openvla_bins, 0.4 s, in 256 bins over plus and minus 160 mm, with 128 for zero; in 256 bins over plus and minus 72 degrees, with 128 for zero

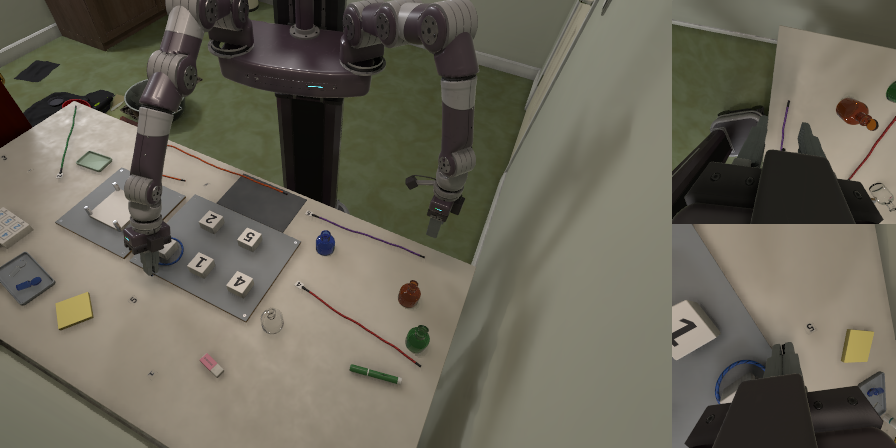R -474 112 1031, -16 85 50, -65 29 -71, 5. L 264 4 1066, -2 65 76, -47 66 -59, 44. Base. Camera 956, 5 -61 -79

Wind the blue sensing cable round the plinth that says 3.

156 122 144 137 89 102 0 128 128 128 128 128 128 120 128 128 128
